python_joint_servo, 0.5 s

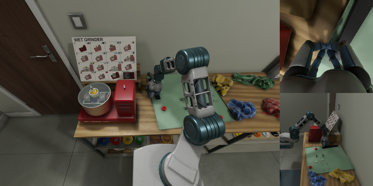R joints 33 -49 42 102 -9 33 125, 588 65 28, 3 15 -99, -24 -96 -15, 13, tips 0 -16 158, 16 0 157, 0 16 158, -19 0 159. Torso joints 590. Base. Camera 15 163 775, 62 0 -79, -1 -100 0
arm.servo_j([0.579, -0.847, 0.725, 1.777, -0.162, 0.568, 2.174])
arm.gripper.move(0.013)
arm.move_thumb(0.000, -0.016, 0.158)
arm.move_index(0.016, 0.000, 0.157)
arm.move_middle(0.000, 0.016, 0.158)
arm.move_ring(-0.019, 0.000, 0.159)
torso.move(0.590)
base.move(0.000, 0.000, 0.000)

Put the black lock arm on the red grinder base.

arm.servo_j([0.585, -0.841, 0.731, 1.770, -0.147, 0.581, 2.119])
arm.gripper.move(0.014)
arm.move_index(0.016, 0.000, 0.158)
arm.move_ring(-0.006, 0.000, 0.153)
